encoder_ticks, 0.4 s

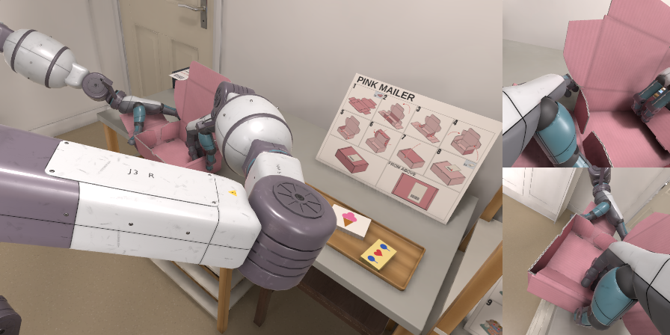R joints 94 44 -78 100 89 -57 -32, 693 -75 49, 0 -5 -100, 16 99 -5, 42, tips 21 25 154, 30 86 155, 6 89 155. L joints 102 58 -106 103 111 -5 24, 704 124 31, -12 -76 -64, -99 15 0, 119, tips 21 41 132, 30 -158 133, 6 -158 134. Torso joints 416. Base. Camera 135 -665 641, 64 47 -60, 64 -76 9
3118,2552,1157,3186,3057,1399,1683,42,21,25,154,30,86,155,6,89,155,3210,2711,841,3223,3309,1990,2317,119,21,41,132,30,-158,133,6,-158,134,416,0,0,2048

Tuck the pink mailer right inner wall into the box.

3119,2550,1155,3186,3054,1396,1687,26,22,37,152,30,81,154,6,85,154,3436,2653,521,3269,3402,2186,2359,119,21,42,132,30,-157,133,6,-158,134,417,0,0,2048
